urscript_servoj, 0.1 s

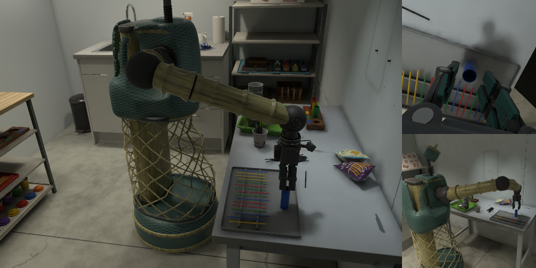R joints 121 61 42 91 -75 -69 8, 755 -533 120, 1 0 -100, 23 -97 0, 46. Torso joints 593. Base. Camera 874 -1502 778, -37 82 -45, 92 39 -4
servoj([2.1130, 1.0662, 0.7282, 1.5923, -1.3123, -1.2105, 0.1435])
rq_move(150)
set_torso([0.593])
set_base([0.000, 0.000, 0.0000])

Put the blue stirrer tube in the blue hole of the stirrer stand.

servoj([2.0659, 1.0637, 0.7291, 1.5871, -1.3286, -1.1663, 0.1474])
set_base([0.000, 0.000, -0.0001])
